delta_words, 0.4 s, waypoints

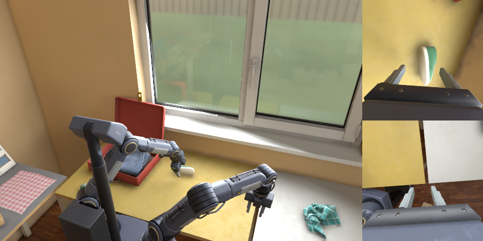R 294 1042 910, -9 100 4, 92 10 -39, 44. L -35 1178 1372, 18 91 36, 29 -40 87, 91. Base. Camera 1245, -2 52 85, 100 3 0

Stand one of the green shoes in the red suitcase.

R right 0 L right 10 down 2 away 31 tipnear 16 ccw 3 tipleft 1 B500500500
